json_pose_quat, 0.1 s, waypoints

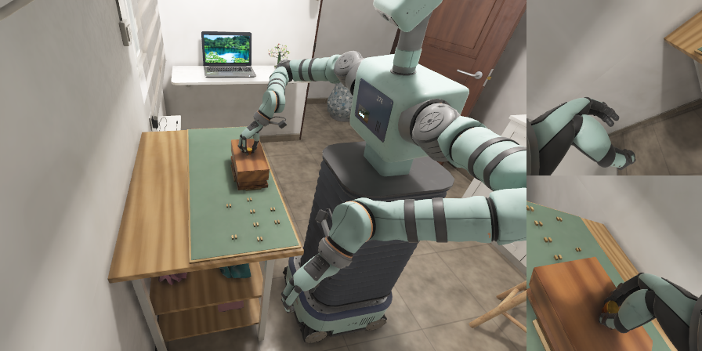R 441 -177 111, 0 0 -100, 97 26 0, 12, tips 14 25 105, 20 50 106, 5 50 105. L 442 438 146, 0 -1 -100, -90 -43 0, 50, tips 12 -8 104, 20 -70 105, 5 -70 105. Base. Camera 617 729 695, -20 -77 -60, -98 21 6
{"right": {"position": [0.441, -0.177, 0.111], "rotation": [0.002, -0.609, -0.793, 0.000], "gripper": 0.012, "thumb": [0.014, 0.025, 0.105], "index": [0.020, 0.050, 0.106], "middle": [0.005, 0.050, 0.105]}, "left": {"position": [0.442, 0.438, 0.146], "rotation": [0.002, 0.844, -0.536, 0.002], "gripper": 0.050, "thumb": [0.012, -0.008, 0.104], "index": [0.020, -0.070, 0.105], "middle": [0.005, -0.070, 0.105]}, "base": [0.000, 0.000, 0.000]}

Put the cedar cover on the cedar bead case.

{"right": {"position": [0.440, -0.177, 0.107], "rotation": [0.009, -0.604, -0.797, -0.011], "gripper": 0.000, "thumb": [0.015, 0.035, 0.102], "index": [0.019, 0.044, 0.104], "middle": [0.005, 0.046, 0.103]}, "left": {"rotation": [0.001, 0.842, -0.539, 0.000], "gripper": 0.051, "index": [0.020, -0.071, 0.105], "middle": [0.005, -0.071, 0.105]}, "base": [0.001, 0.001, -0.001]}
